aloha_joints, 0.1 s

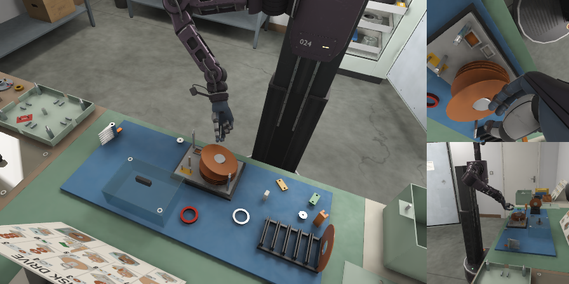R joints 65 75 -112 128 10 -27 -92, 410 -201 154, 91 34 -22, -31 23 -92, 13, tips 12 27 104, 19 52 106, 6 53 105, -8 34 55, -18 33 50. Torso joints 827. Base. Camera 987 -20 799, -63 -22 -74, -37 93 5
[1.135, 1.314, -1.948, 2.230, 0.181, -0.473, -1.610, 0.16, 0.012, 0.027, 0.104, 0.019, 0.052, 0.106, 0.006, 0.053, 0.105, -0.008, 0.034, 0.055, -0.018, 0.033, 0.050, 0.827, 0.000, 0.000, 0.000]

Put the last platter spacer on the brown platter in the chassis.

[1.135, 1.236, -1.880, 2.209, 0.319, -0.521, -1.422, 0.17, 0.012, 0.026, 0.105, 0.019, 0.052, 0.106, 0.006, 0.053, 0.105, -0.008, 0.034, 0.055, -0.018, 0.033, 0.050, 0.827, 0.000, 0.000, 0.000]
